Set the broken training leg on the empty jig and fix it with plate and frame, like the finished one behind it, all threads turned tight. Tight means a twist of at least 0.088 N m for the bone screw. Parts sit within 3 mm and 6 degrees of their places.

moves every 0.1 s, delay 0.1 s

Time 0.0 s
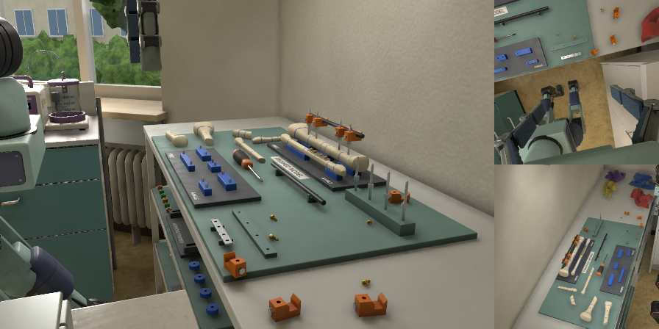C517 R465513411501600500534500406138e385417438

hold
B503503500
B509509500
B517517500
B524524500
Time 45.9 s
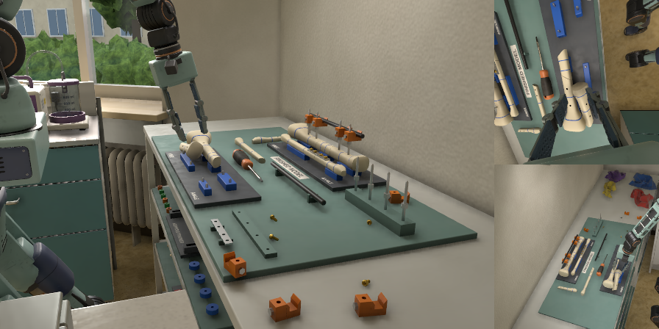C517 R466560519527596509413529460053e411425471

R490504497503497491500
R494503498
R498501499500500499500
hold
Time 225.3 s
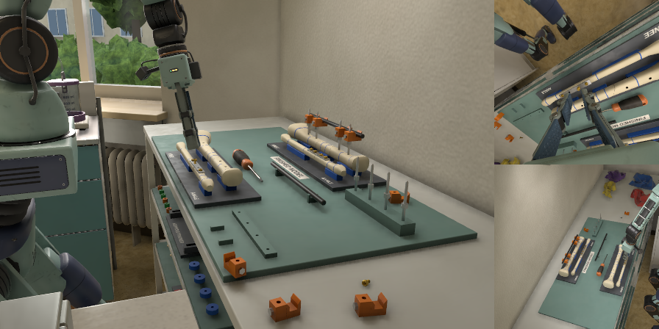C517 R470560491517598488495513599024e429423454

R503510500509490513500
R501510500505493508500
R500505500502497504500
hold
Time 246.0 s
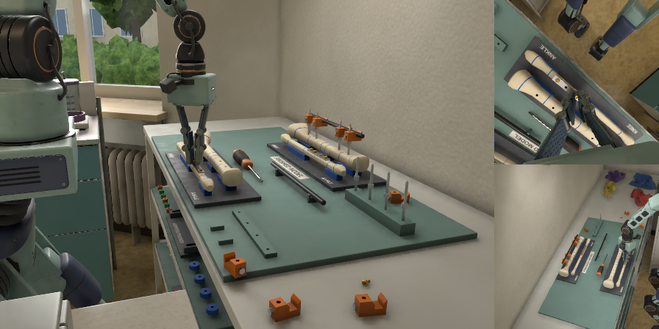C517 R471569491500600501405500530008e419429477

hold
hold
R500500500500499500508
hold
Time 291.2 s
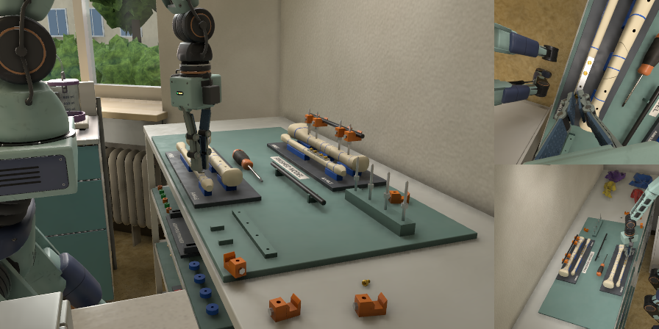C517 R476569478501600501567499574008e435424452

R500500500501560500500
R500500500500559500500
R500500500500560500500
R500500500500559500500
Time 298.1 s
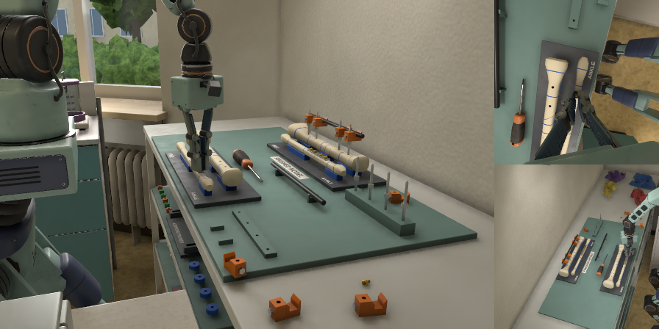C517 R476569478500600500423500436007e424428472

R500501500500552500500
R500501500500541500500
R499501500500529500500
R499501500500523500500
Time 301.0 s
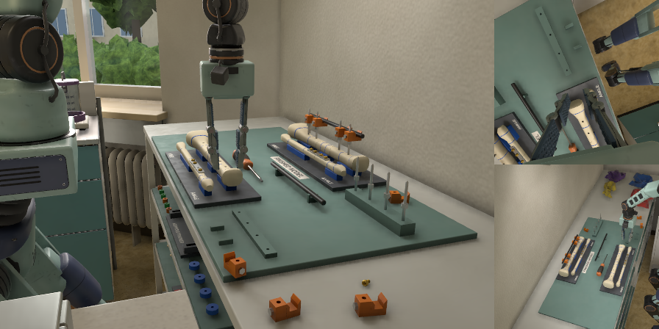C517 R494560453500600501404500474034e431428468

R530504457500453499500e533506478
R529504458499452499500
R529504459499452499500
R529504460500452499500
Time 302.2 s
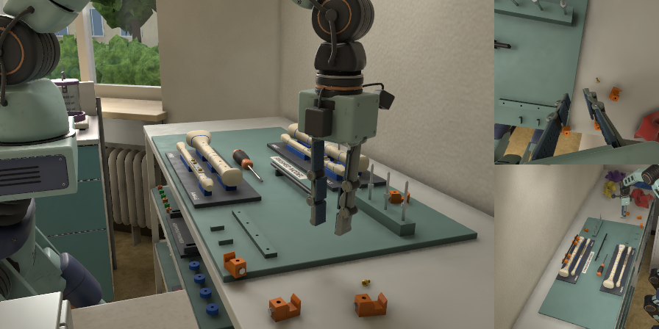C517 R535567397500600501573500432034e471444431

R523520468499479499500
R514519482499488499500
R507515492
R502508498
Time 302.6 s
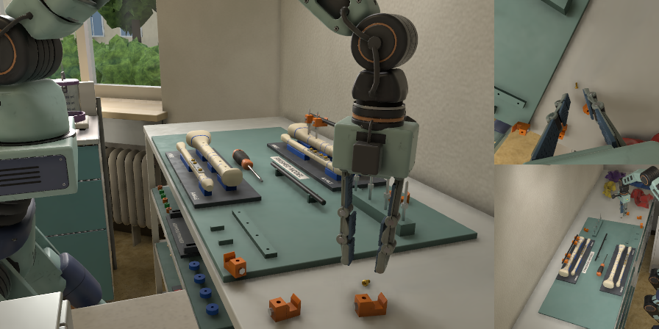C517 R544575385500600501589500455034e479455420

R500503500500500499500
hold
hold
hold
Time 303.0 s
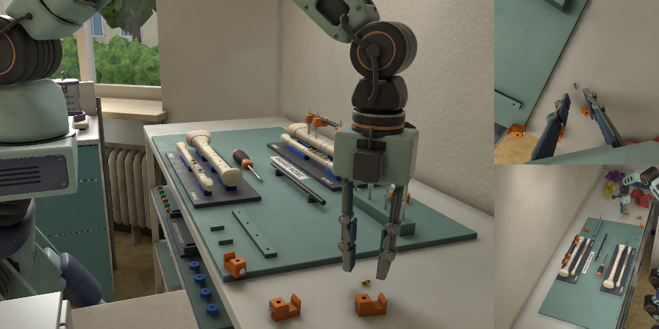C517 R544576385501600501589500455034e480456419

hold
hold
R500501500500502500483
R500503500500505500500
R499505501500508500500
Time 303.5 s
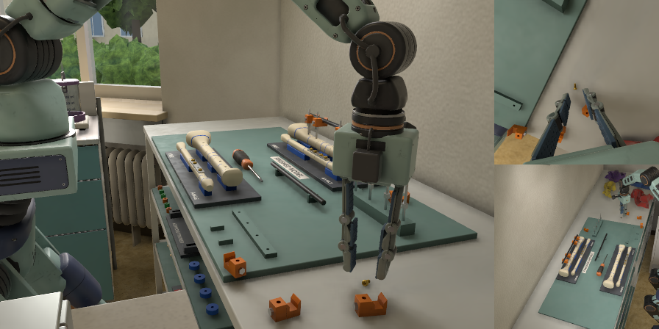C517 R544576385501600501588499453028e480456419

R499506501499509500500
R499506501499508500500
R500506501500508500500
R500505501500506500500
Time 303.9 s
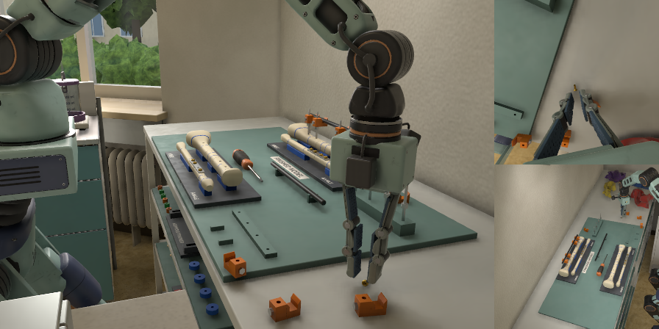C517 R544579385501600500582499442017e481457420

R500504500500503500500
R499504500
R499504500
R500505500
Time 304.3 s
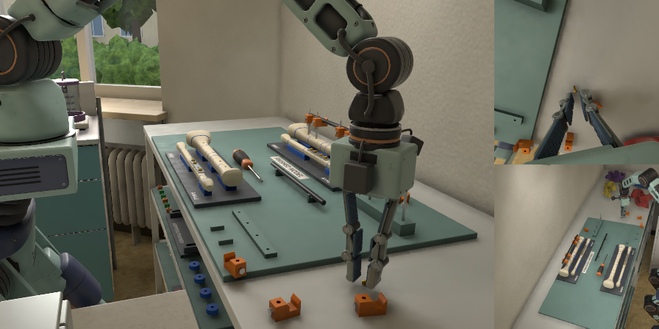C517 R544581385501600500579499438017e481459421

R500505500
R500503500
R500502500
hold
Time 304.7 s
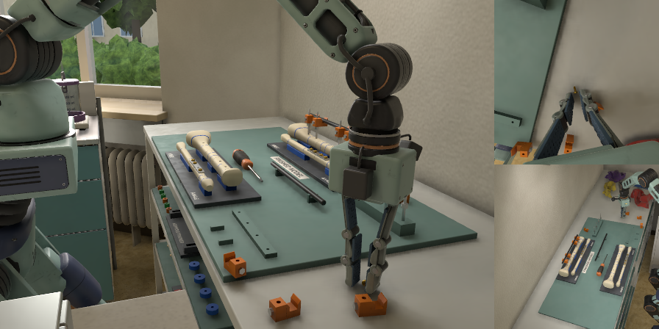C517 R543582385501600500579499439017e482459420

R501501500
R500501500
R500502500
R500502500
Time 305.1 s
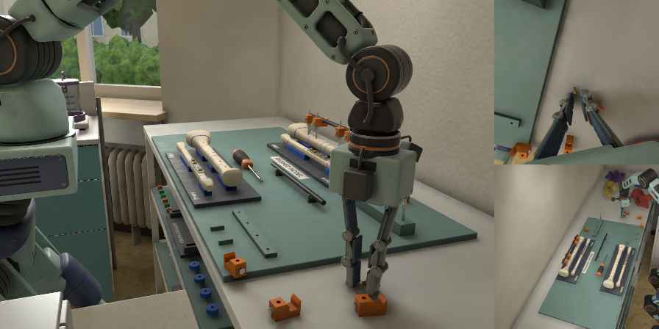C517 R544583385501600500579499439017e482460420

hold
R500501500
R500502500
R500500500
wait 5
R500500500500500500491
hold
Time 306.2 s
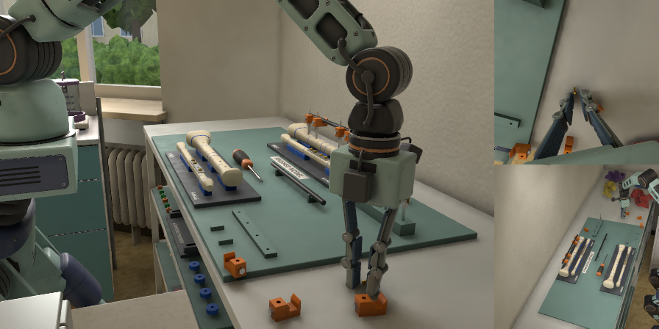C517 R544583385501600500579499439017e482460420

hold
hold
hold
hold
R499490501
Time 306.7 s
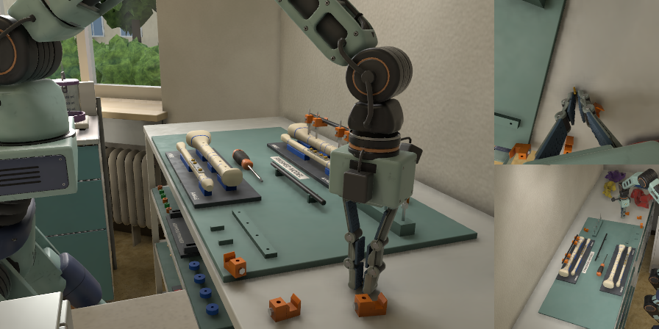C517 R544583385501600500579499439008e482460420

R497480504501501500500
R489473516504506502500
R479472530507512505500
R471476541510518508500
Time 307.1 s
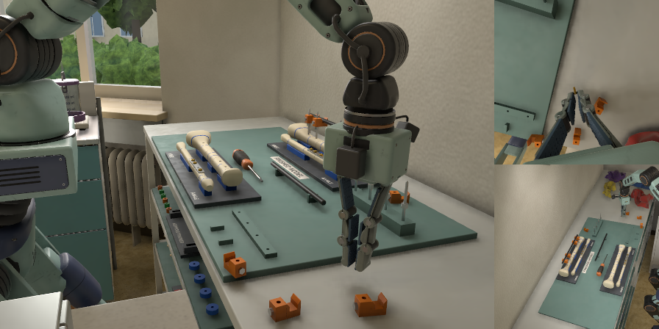C517 R540574390499600504575503434008e479455421

R467482548513523512500
R465487551514528516500
R463490553515531520500
R463490553515532523500
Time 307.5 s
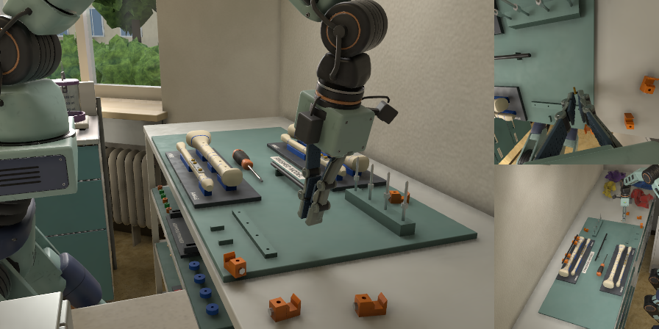C517 R525567411486596525543529415008e473447426

R464491552515532526500e506506503
R464490552514532530500
R464490552512530534500
R464490552511528537500
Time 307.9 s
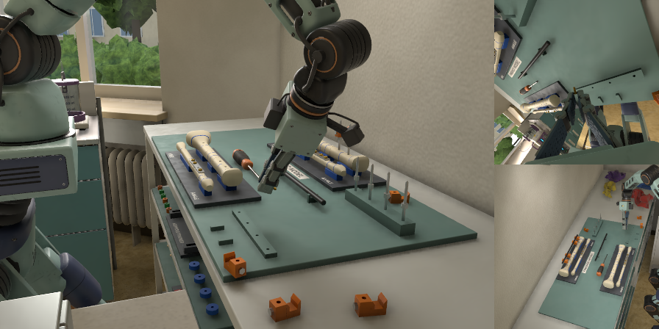C517 R509562433469578554484551416008e474448427

R464490552509525537500
R463490553508521538500
R464490552507517537500
R465493551505514535500e512515515
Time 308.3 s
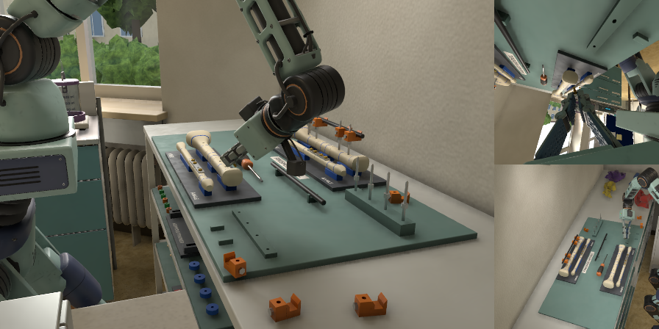C517 R493558456456549575432536436008e478453430

R465497551504511532500
R469506544503507525500
R475514535503504518500
R485518521502502510500
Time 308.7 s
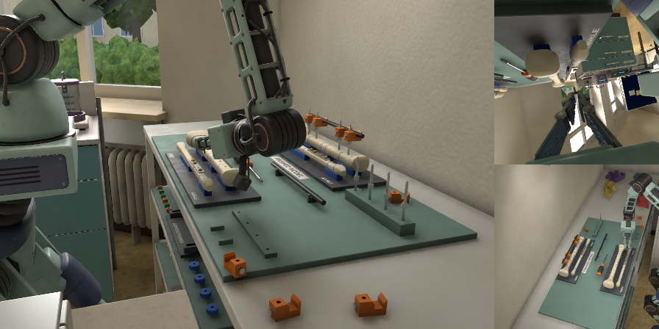C517 R479559476451525583415505448008e483459436

R493517509500501504500
R498510502
R500504500
hold
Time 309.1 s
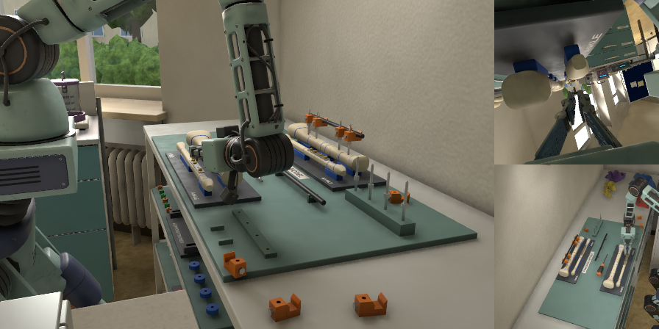C517 R476564480451521584414500449008e487466438

hold
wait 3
R500501500
R500503500
R500504500501500500500
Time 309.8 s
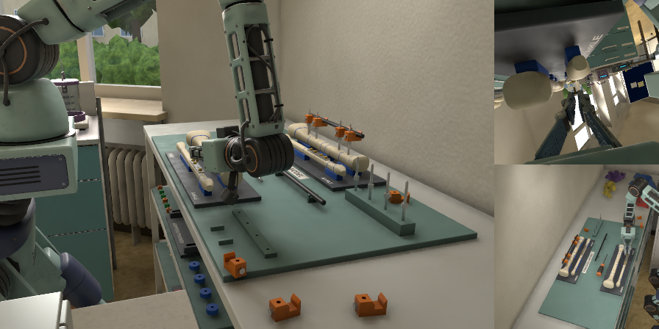C517 R476564480451522584414500449008e487466438

R500504500
R501504500
R501505500
R500504500
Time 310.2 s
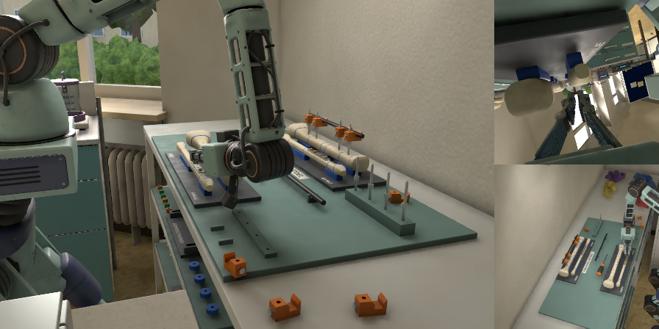C517 R476566480451521584414501449008e488468437

R500503500
R500502500
R500502500
R500502500
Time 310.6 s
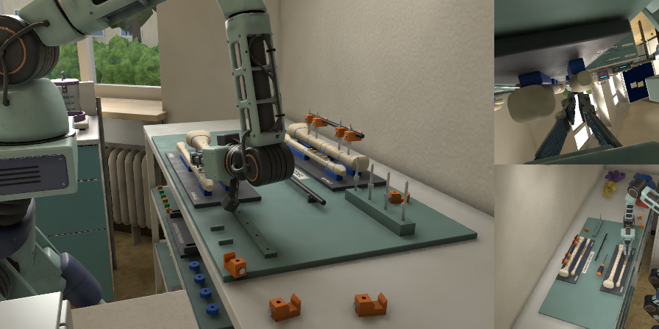C517 R476568480451521584414501449008e489470437

R500502500
R500502500
hold
R500501500
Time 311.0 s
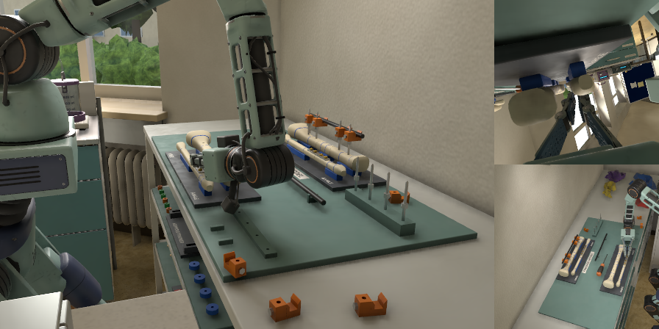C517 R476569480451521584414501449008e489470437

hold
R500501500
R500501500
hold
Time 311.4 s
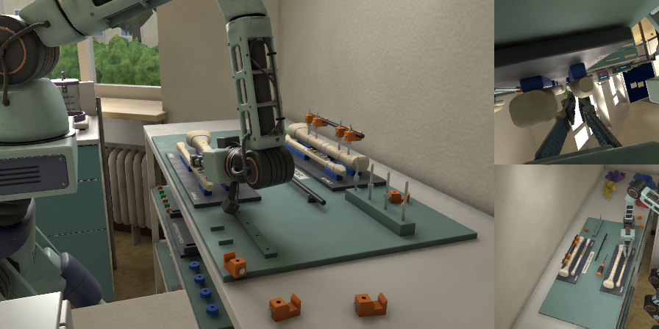C517 R476569480451521584414501449008e489471437

R500500500
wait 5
R500500500500500500508
hold
hold
hold
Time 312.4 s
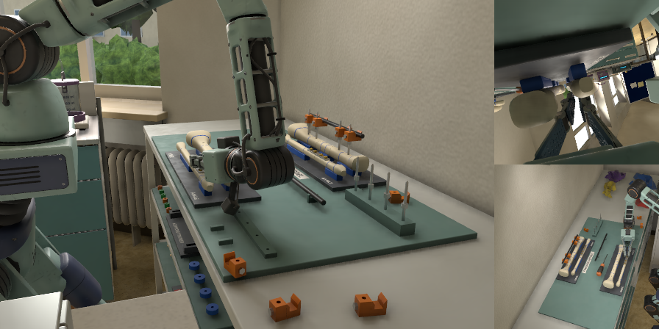C517 R476569480451521584414501449015e489471437

hold
hold
R499490500500500499500
R499480500501499495508
R499477501504495480500
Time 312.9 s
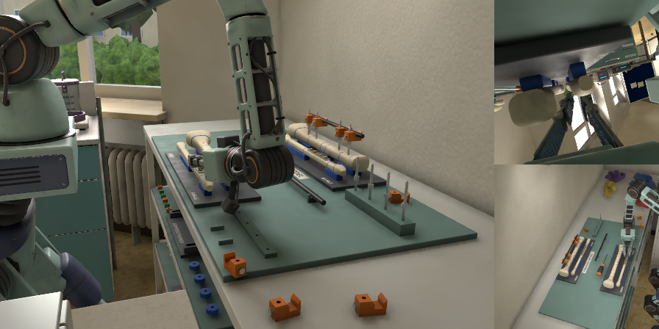C517 R476568480451521585414501450016e489469437

R499479502507490465500
R499485502508485457500
R499493502508482455500
R500498501508480455500
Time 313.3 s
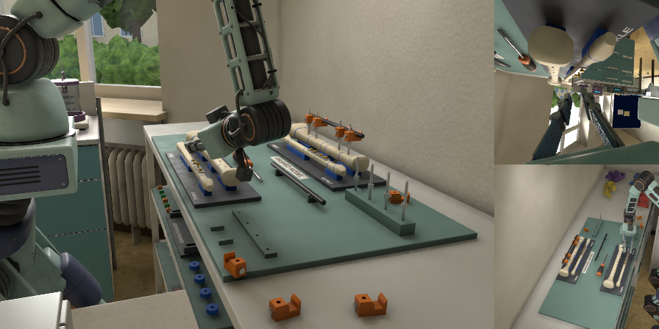C517 R475559481453536580431542441024e478452437

R500499501507478457500e472472505
R499500501506474458500
R499501502506471459500
R500501500505470461500
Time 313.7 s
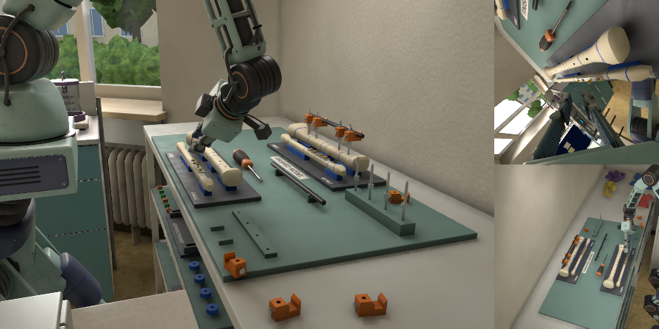C517 R475558481458558570495576435024e466439438

R500501500504469461500
R499501501503467463500
R499502501502464465500
R500502501501461468500
